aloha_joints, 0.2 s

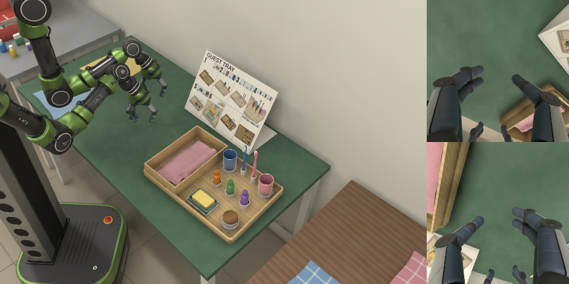R joints -60 21 85 -36 -88 -118, 403 216 146, 0 0 -100, -99 11 0, 48, tips 0 -33 146, 12 32 147, -12 32 147. L joints 32 -7 120 25 -81 144, 423 384 147, 0 -1 -100, 99 -11 0, 48, tips 0 33 146, 12 -32 147, -12 -32 147. Torso joints 687. Base. Camera 765 -1023 1312, -4 69 -72, 100 6 0
[0.567, -0.126, 2.098, 0.432, -1.409, 2.518, 0.38, 0.000, 0.033, 0.146, 0.012, -0.032, 0.147, -0.012, -0.032, 0.147, -1.054, 0.364, 1.485, -0.633, -1.534, -2.053, 0.38, 0.000, -0.033, 0.146, 0.012, 0.032, 0.147, -0.012, 0.032, 0.147, 0.687, 0.000, 0.000, 0.000]

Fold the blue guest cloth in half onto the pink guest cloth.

[0.700, -0.164, 2.138, 0.450, -1.427, 2.476, 0.39, 0.000, 0.033, 0.146, 0.012, -0.033, 0.147, -0.012, -0.032, 0.147, -1.115, 0.399, 1.436, -0.625, -1.509, -2.066, 0.39, 0.000, -0.033, 0.146, 0.012, 0.033, 0.147, -0.012, 0.033, 0.147, 0.687, 0.000, 0.000, 0.000]
